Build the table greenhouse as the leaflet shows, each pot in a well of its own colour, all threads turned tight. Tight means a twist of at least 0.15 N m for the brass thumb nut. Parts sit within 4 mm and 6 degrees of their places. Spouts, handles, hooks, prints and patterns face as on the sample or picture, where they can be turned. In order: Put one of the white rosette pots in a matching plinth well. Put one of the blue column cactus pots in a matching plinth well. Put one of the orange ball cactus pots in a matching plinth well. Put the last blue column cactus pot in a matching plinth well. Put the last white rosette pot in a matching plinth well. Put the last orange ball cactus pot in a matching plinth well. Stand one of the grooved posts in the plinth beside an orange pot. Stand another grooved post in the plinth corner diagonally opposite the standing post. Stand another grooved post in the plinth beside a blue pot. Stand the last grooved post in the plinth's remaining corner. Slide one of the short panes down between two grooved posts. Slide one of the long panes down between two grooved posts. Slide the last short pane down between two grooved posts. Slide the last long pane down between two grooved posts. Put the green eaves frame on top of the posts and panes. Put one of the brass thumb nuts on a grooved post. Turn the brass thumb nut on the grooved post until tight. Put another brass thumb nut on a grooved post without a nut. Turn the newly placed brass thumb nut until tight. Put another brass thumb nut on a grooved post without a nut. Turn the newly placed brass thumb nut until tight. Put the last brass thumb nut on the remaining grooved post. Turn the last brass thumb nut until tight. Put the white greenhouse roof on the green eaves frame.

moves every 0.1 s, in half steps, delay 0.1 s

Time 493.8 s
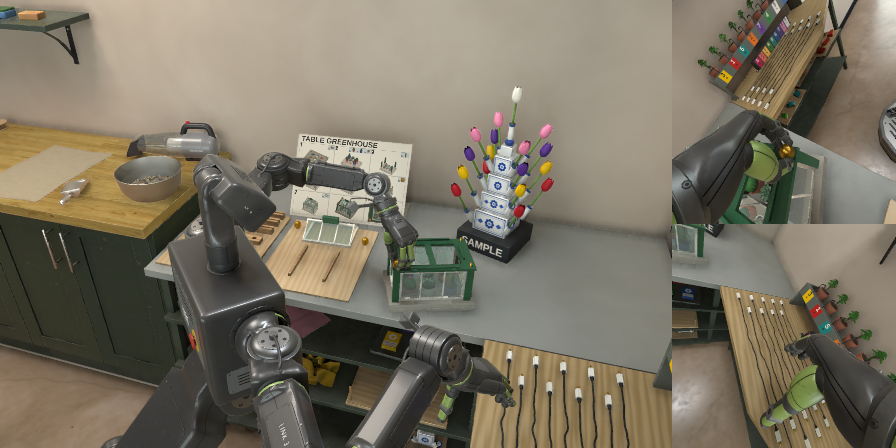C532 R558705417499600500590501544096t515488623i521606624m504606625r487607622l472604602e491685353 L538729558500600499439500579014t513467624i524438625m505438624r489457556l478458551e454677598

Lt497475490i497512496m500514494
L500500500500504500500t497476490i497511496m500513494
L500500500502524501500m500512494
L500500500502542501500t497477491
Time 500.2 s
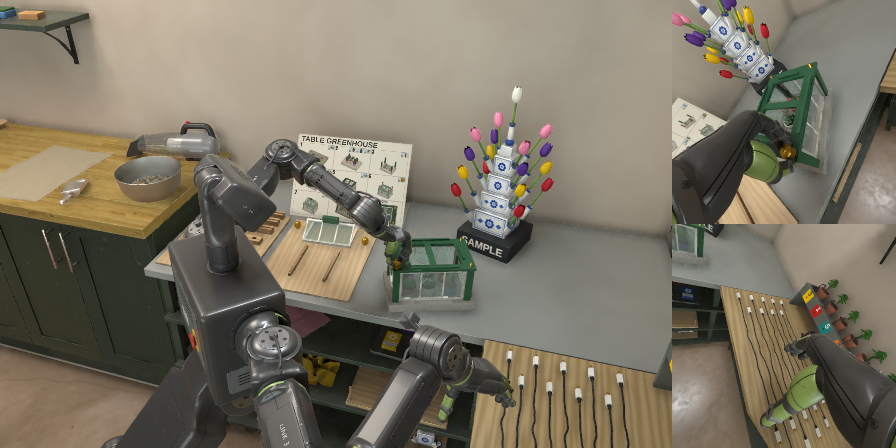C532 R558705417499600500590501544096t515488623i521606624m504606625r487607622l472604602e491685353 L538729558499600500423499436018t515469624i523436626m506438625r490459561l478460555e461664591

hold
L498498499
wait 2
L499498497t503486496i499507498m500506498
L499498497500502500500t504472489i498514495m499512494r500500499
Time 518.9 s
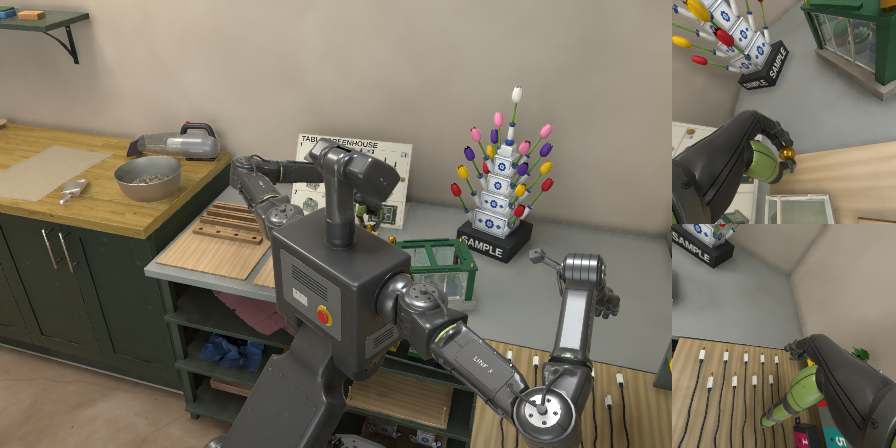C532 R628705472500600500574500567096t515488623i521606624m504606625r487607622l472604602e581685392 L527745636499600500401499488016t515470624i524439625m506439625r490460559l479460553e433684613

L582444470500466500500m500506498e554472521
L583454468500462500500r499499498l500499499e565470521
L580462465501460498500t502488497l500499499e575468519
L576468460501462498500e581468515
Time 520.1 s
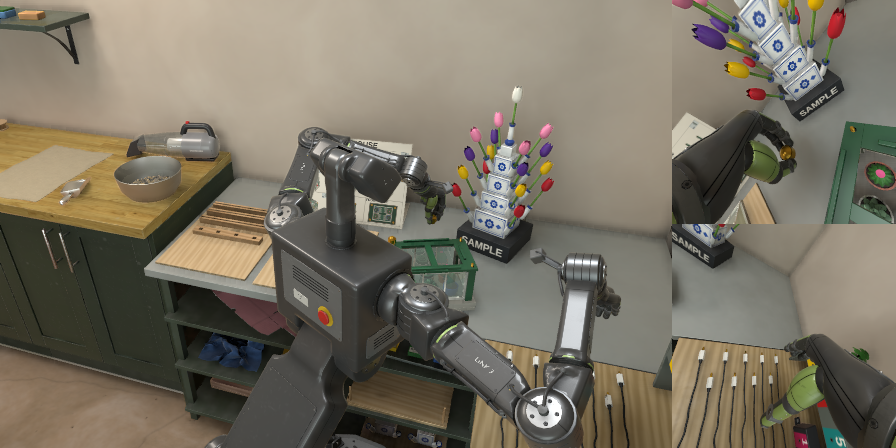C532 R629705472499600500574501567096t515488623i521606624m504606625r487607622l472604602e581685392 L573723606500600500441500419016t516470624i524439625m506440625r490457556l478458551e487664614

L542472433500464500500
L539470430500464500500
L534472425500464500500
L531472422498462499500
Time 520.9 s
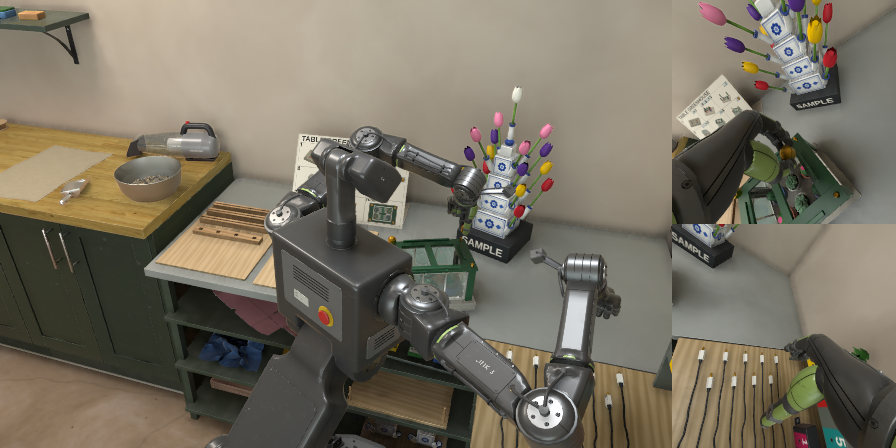C532 R629705472499600500574501567096t515488623i521606624m504606625r487607622l472604602e582685392 L589712573500600501493501400016t516470624i524439625m506440625r490457556l478458551e522656588

L514514421500470500500e558514431
L509528439498476499500e544522447
L503534467498486499500
L498528488500494500500
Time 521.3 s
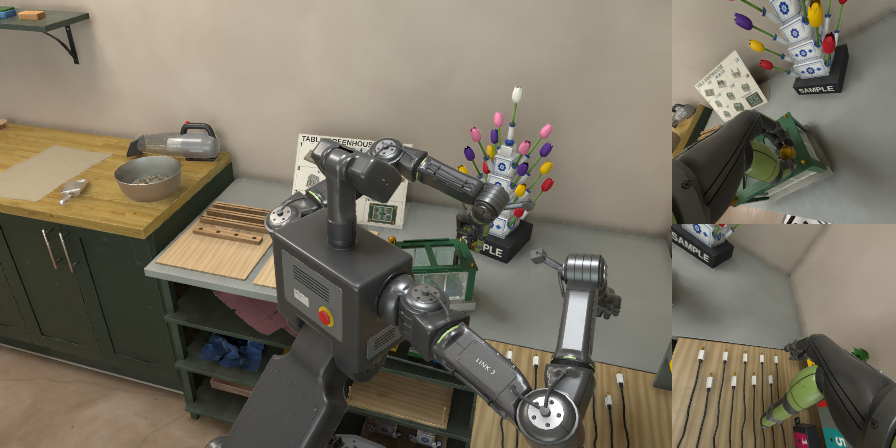C532 R629705471499600500574501567096t515488623i521606624m504606625r487607622l472604602e582685392 L591718560500600500511500401016t516470625i524439625m506440625r490457556l478458551e531660577

L496512498
L497502501
hold
hold
hold
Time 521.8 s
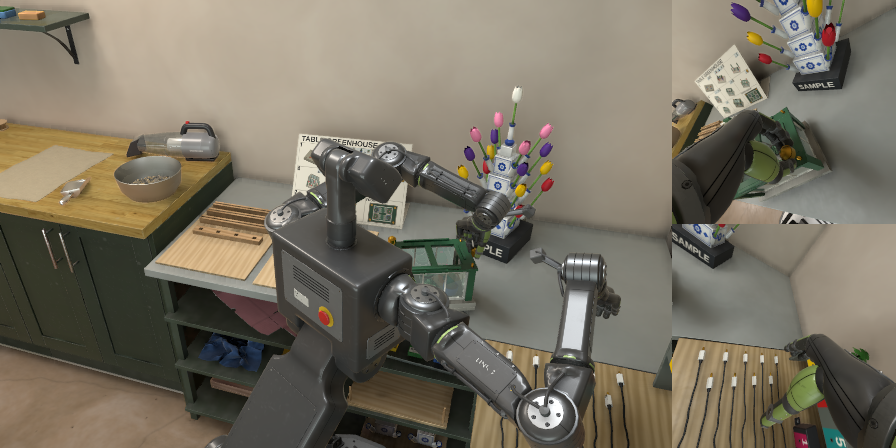C532 R628705472499600500574501567096t515488623i521606624m504606625r487607622l472604602e582685392 L591720560500600501512501401016t516470625i524439625m506440625r490457556l478458551e532661577

hold
L496496500
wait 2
L496498500
hold
L497500501
L497508503
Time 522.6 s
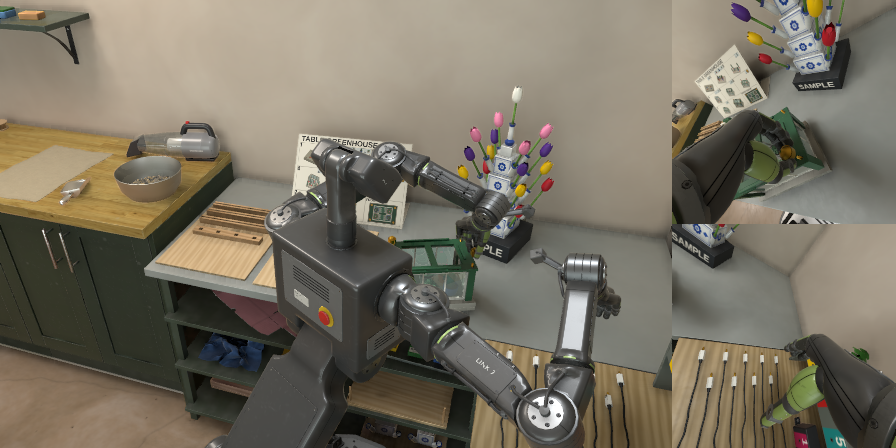C532 R628705472499600500574501567096t515488623i521606624m504606625r487607622l472604602e582685392 L591720560500600500511501401016t516470625i524439625m506440625r490457556l478458551e532661577

L494516504e506522507
L495520502e505528509
L497522501e507526505
L497520501
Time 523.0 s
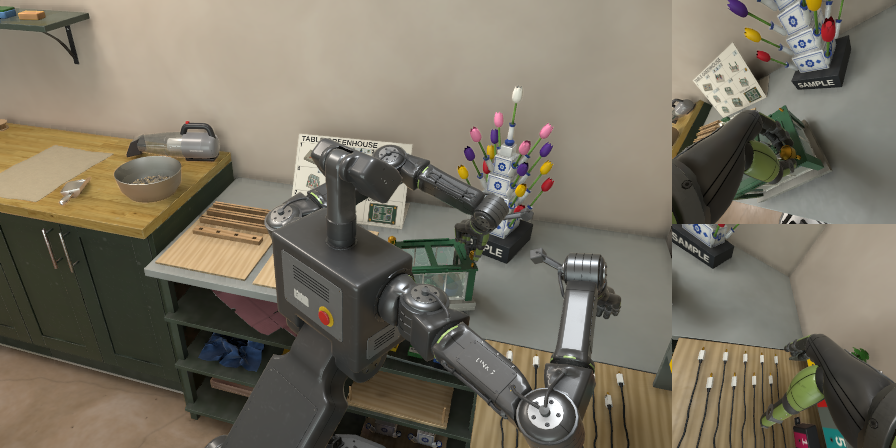C532 R628705472499600500574501567096t515488623i521606624m504606625r487607622l472604602e582685392 L591724560500600500511500401016t516470625i524439625m506440625r490457556l478458551e533665579

L497516501
L496510500
hold
hold
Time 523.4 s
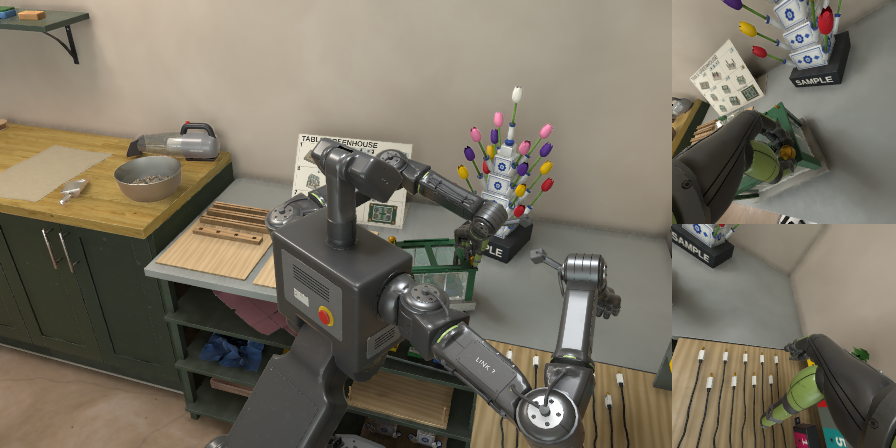C532 R629705472499600500574501567096t515488623i521606624m504606625r487607622l472604602e582685392 L591727560500600500511501401016t516470625i524439625m506440625r490457556l478458551e533667579

hold
L497500501500506500500t500494498i499503499m500502499
L497502501500518500500t500499500i500501500m500501500
L497502501500550500500t500501500i500499500m500499500e481512535
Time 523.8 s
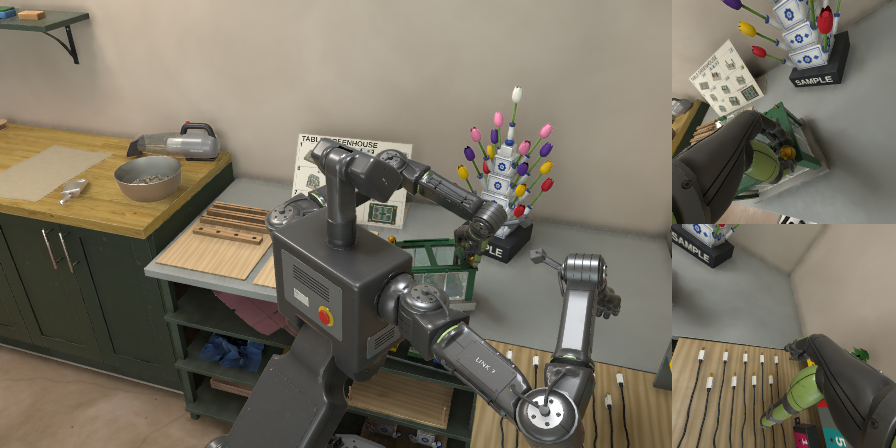C532 R628705472499600500574501567096t515488623i521606624m504606625r487607622l472604602e582685392 L591727560500600500510500400016t516470624i524439625m506440625r490457556l478458551e533667580

L497498501500584500500
L496498500500600500500t500499500
L496498500501602498500i500501500
L496498500500604500500m500501500e435502566
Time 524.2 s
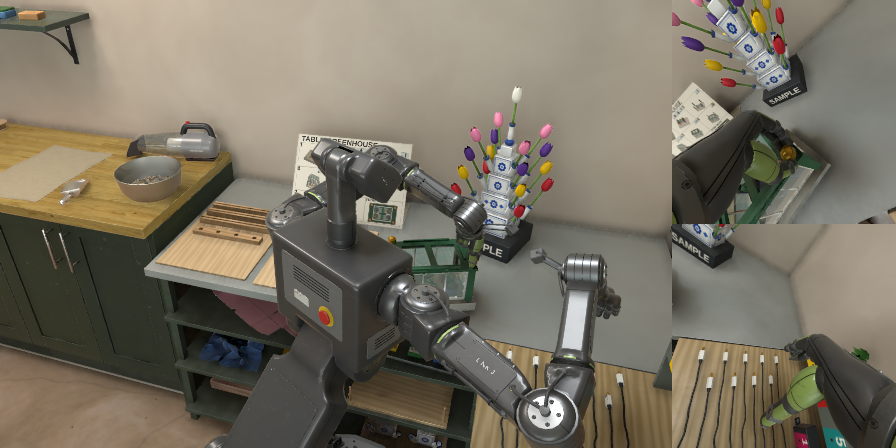C532 R628705472499600500574501567096t515488623i521606624m504606625r487607622l472604602e582685392 L590728560499600500449500414020t516472625i525437626m506438625r490457556l478458551e522668594

L498498499500604500500
L498498499500602500500t499498499e434516557
L498498499500602500500i499502499
L497498501498596499500
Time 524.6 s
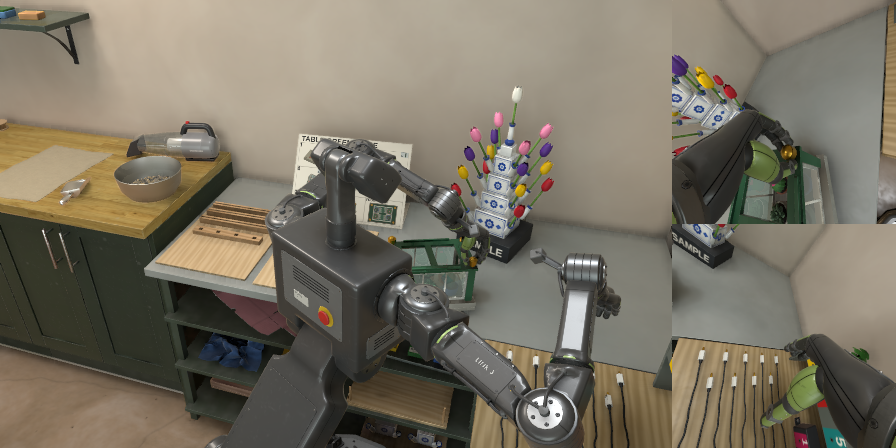C532 R628705472499600500574501567096t515488623i521606624m504606625r487607622l472604602e582685392 L590728560499600501403500474019t516472625i525437626m506438626r490457556l478458551e509671606

L497498501498588499500i499503499
L497498501500582500500t500498500m500502499
L496498500499580502500i500505499
L496500500497580501500
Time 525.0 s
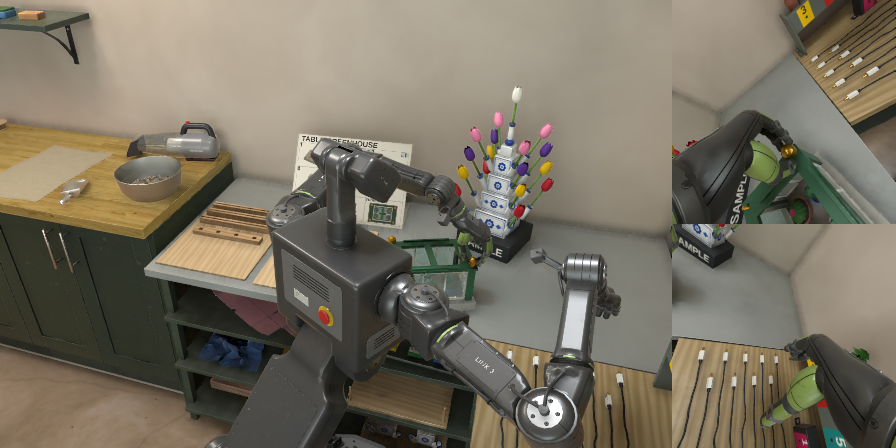C532 R629705472499600500574501567096t515488623i521606624m504606625r487607622l472604602e581685392 L591728560500600501405500531019t515471624i524436626m506438626r490457556l478458551e504676610

L496500500497584501500
L497500501499588502500i499505499
L497500501500594500500
L496498500500602500500i499505498
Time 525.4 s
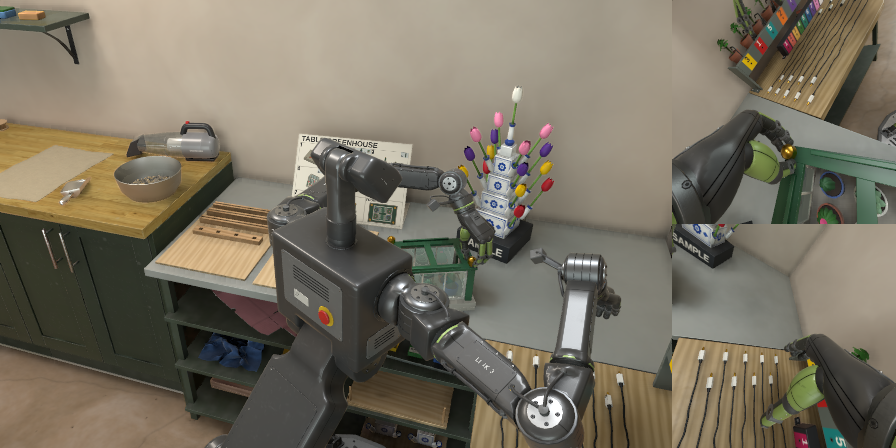C532 R628705472499600500574501567096t515488623i521606624m504606625r487607622l472604602e581685392 L591728560500600500440499580018t515471625i525437626m506439625r490457556l478458551e509686608

L496498500500604500500
L497500503500604500500i499506498e584490420
Re499500502 L495500502502606501500e583466407
L497498503503604499500t501498500e578460394
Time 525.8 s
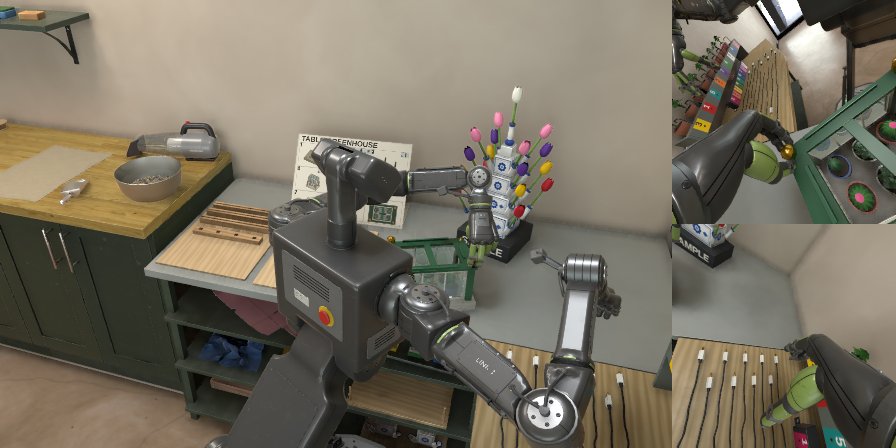C532 R629705471499600500574501567096t515488623i521606624m504606625r487607622l472604602e582685392 L591728560500600499522501598018t515471625i525438625m506439625r490457556l478458551e529686589

L497496503501576498500i498505499
L496496505500534500500t502498499
Lt502497499
hold
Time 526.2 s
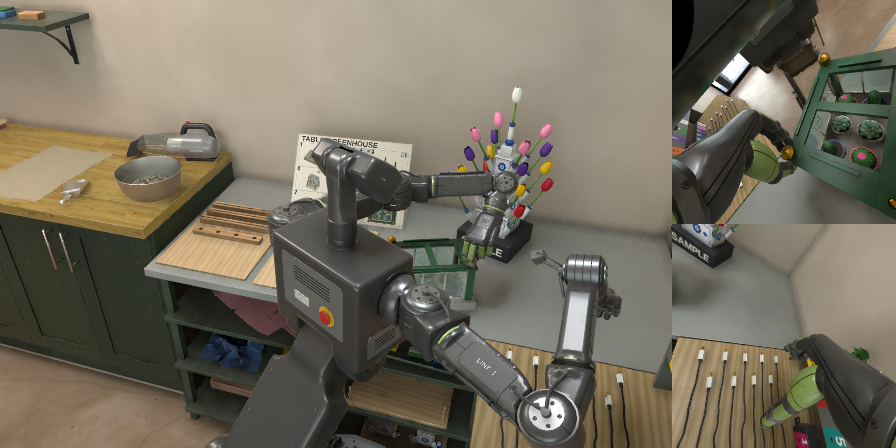C532 R629705471499600500574501567096t515488623i521606624m504606625r487607622l472604602e582685392 L591728560500600499562501579018t515472625i524438626m506439625r490457556l478458551e536683579

Lt502496499
hold
L497498503501496498500t502503500i500497499m500493500r500501502l500501501
L496498505501490498500i500495499m500491500r500503503l500501503
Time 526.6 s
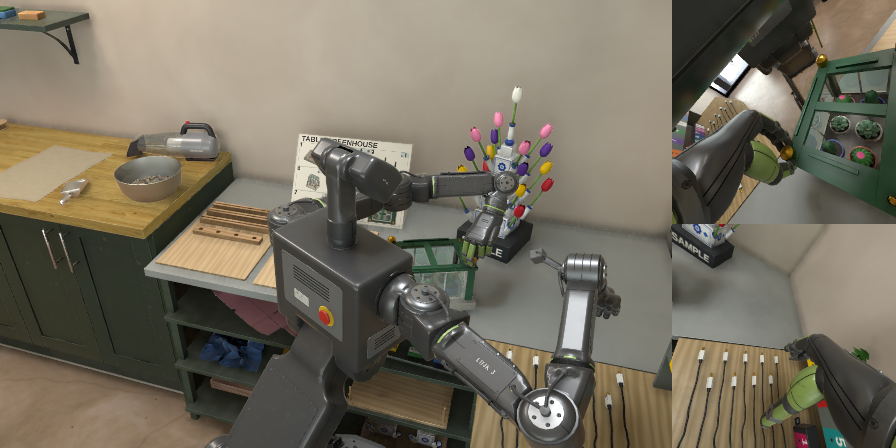C532 R629705471499600500574501567096t515488623i521606624m504606625r487607622l472604602e582685392 L591728560500600500562500579020t515473624i524438625m506438625r490457556l478459551e536683579

L496498505500470500500t502503500i500495499m500492500r500501505l500501503
L497498503500434500500t499501500i500496500m500497500r500501503l501502506e454504567
L497498501500406500500i500497501r500499505l501500503
L496496500500394500500m500501500r500501505l500500503
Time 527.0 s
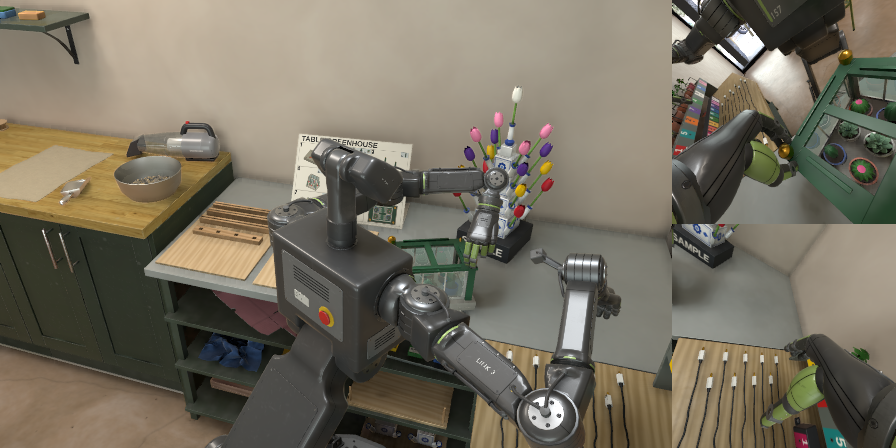C532 R629705472499600500574501567096t515488623i521606624m504606625r487607622l472604602e582686392 L591728561499600501523499597029t516475624i524432625m506431625r490459561l478461557e527684592

L496496498498394499500l500500502e413494582
L496498498499394497500r500500502
L497496497499398497500r500500501
L497496497499406497500l501500501e440450533
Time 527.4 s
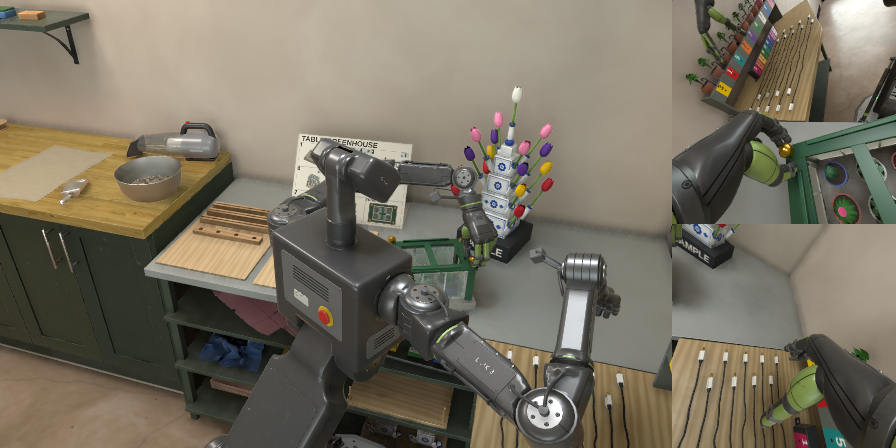C532 R628705472499600500574501567096t515488623i521606624m504606625r487607622l472604602e582685392 L591728561499600501448498586029t516475624i524431625m506431625r490459565l478461559e510681607

L497496497499414497500e457428514
L496496498498420499500
L496498498496426498500
L499498497498428499500
